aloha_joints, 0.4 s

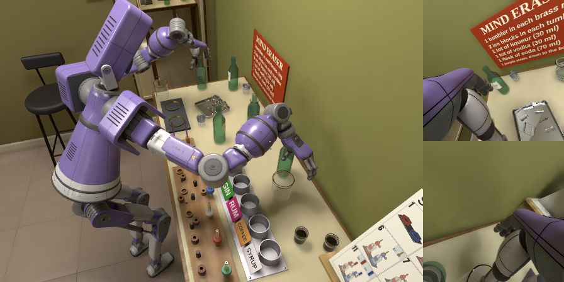R joints 60 75 -13 86 35 -104 75, 430 -629 165, -3 -3 -100, 5 -100 3, 96, tips 15 -12 123, 21 106 124, 4 106 125, -13 107 122. L joints 106 15 -47 94 42 -111 51, 580 38 279, 0 0 -100, -100 0 0, 96, tips 15 12 123, 21 -106 124, 4 -106 125, -13 -107 122. Torso joints 419. Base. Camera -255 -922 956, 49 54 -69, 71 -70 -4
[1.853, 0.269, -0.821, 1.633, 0.731, -1.933, 0.882, 1.00, 0.015, 0.012, 0.123, 0.021, -0.106, 0.124, 0.004, -0.106, 0.125, -0.013, -0.107, 0.122, 1.043, 1.300, -0.235, 1.507, 0.605, -1.815, 1.301, 1.00, 0.015, -0.012, 0.123, 0.021, 0.106, 0.124, 0.004, 0.106, 0.125, -0.013, 0.107, 0.122, 0.419, 0.000, 0.000, 0.000]

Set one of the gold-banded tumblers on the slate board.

[1.853, 0.269, -0.821, 1.633, 0.731, -1.933, 0.882, 1.00, 0.015, 0.012, 0.123, 0.021, -0.106, 0.124, 0.004, -0.106, 0.125, -0.013, -0.107, 0.122, 0.925, 1.362, -0.253, 1.615, 0.682, -1.846, 1.204, 1.00, 0.015, -0.012, 0.123, 0.021, 0.106, 0.124, 0.004, 0.106, 0.125, -0.013, 0.107, 0.122, 0.419, 0.000, 0.000, 0.000]
